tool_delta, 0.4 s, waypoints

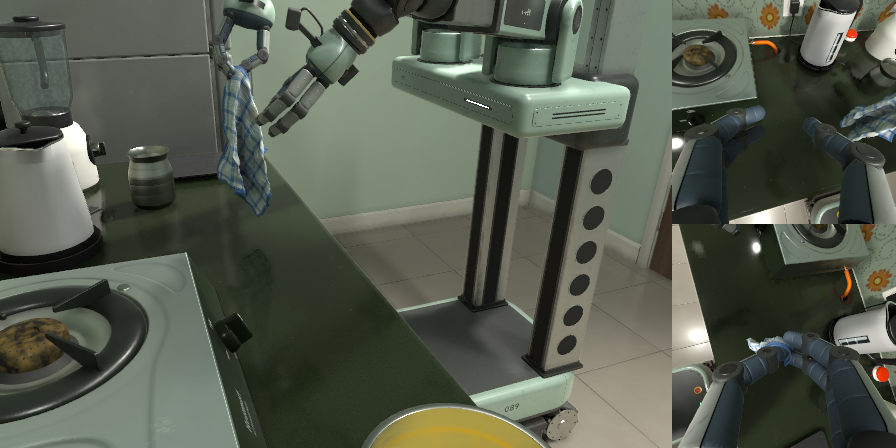R -171 153 982, -18 84 -51, -96 -27 -10, 0, tips 0 -2 142, 12 7 145, -12 8 145. L -91 185 788, -71 70 -4, -10 -5 99, 41, tips 0 30 145, 12 -28 146, -12 -28 146. Camera 462, 0 41 91, 100 0 0

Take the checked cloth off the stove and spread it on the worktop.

R491511494504482485500t500508496i500494497m500492497 L452514528470531522499t500500500i500500500m500500500
